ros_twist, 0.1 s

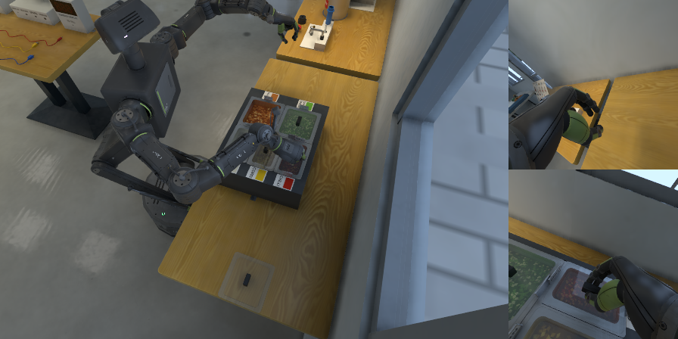R 613 -159 146, 10 34 -93, 97 -26 1, 12, tips 14 34 124, 24 61 125, 6 61 125, -10 43 56, -22 42 51. L 564 409 260, 28 -1 -96, -87 -42 -25, 24, tips 15 -27 124, 24 -67 125, 6 -67 125, -10 -41 66, -21 -39 60. Base. Camera 539 -830 1065, -6 54 -84, 99 11 -1

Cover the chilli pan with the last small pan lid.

right_twist: {linear: {x: 0.000, y: 0.000, z: 0.000}, angular: {x: 0.00, y: 0.00, z: 0.00}}
right_gripper: {position: 0.018}
right_thumb: {thumb_x: -0.001, thumb_y: -0.026, thumb_z: 0.001}
right_index: {index_x: -0.001, index_y: 0.023, index_z: 0.002}
right_middle: {middle_x: 0.001, middle_y: 0.023, middle_z: 0.001}
right_ring: {ring_x: 0.000, ring_y: 0.000, ring_z: 0.000}
right_little: {little_x: 0.000, little_y: 0.000, little_z: 0.000}
left_twist: {linear: {x: 0.000, y: 0.000, z: 0.000}, angular: {x: 0.00, y: 0.00, z: 0.00}}
left_gripper: {position: 0.024}
left_thumb: {thumb_x: 0.000, thumb_y: 0.000, thumb_z: 0.000}
left_index: {index_x: 0.000, index_y: 0.000, index_z: 0.000}
left_middle: {middle_x: 0.000, middle_y: 0.000, middle_z: 0.000}
left_ring: {ring_x: 0.000, ring_y: 0.000, ring_z: 0.000}
left_little: {little_x: 0.000, little_y: 0.000, little_z: 0.000}
cmd_vel: {linear: {x: 0.000, y: 0.000}, angular: {z: 0.00}}
